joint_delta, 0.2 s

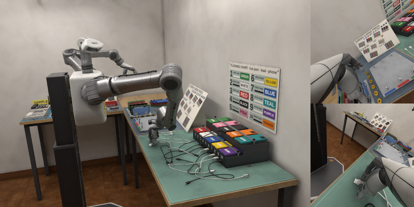R joints 95 50 -134 117 -29 13 97, 391 -94 13, -13 -9 -99, -17 98 -6, 2, tips 17 37 123, 19 61 122, 7 48 68, -11 47 61. L joints 77 139 -73 129 -70 52 -170, 356 449 333, 0 0 -100, -100 0 0, 104, tips 9 10 133, 25 -112 135, 6 -113 135, -11 -113 131. Torso joints 712. Base. Camera 86 -1536 633, 22 95 -24, 97 -24 -5

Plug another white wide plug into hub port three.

R490496501493499497495498t501508497i501495497m500500500r500500500 B500500500
